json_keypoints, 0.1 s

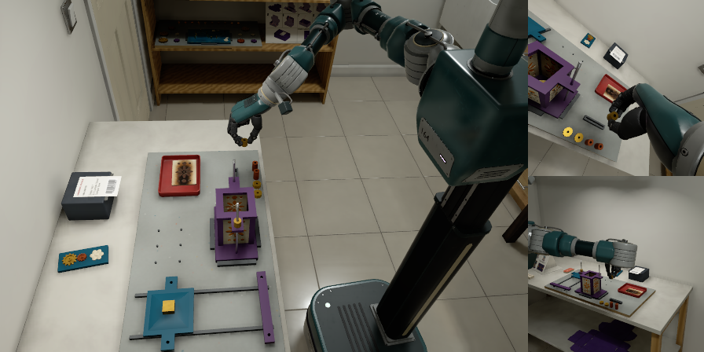R 451 -276 195, 0 0 -100, 99 -11 0, 10, tips 15 34 124, 23 60 125, 6 58 124, -10 43 56, -22 41 51. Base. Camera 609 552 916, -18 -68 -71, -98 20 6
{"arm": {"points": [451.6, -276.7, 315.5, 436.5, -274.9, 195.5, 466.2, -278.1, 195.5], "thumb": [14.6, 33.9, 123.5], "index": [23.3, 59.8, 124.9], "middle": [5.7, 57.6, 124.5], "ring": [-10.1, 42.7, 56.4], "little": [-21.9, 41.3, 51.2]}, "base": [0.0, 0.0, 0.000]}

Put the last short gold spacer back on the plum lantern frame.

{"arm": {"points": [469.9, -236.0, 346.8, 459.5, -234.5, 226.9, 479.4, -236.7, 226.8], "thumb": [15.5, 39.4, 121.9], "index": [22.6, 56.1, 123.8], "middle": [5.6, 55.6, 123.5], "ring": [-10.7, 42.2, 56.9], "little": [-21.4, 41.5, 51.8]}}
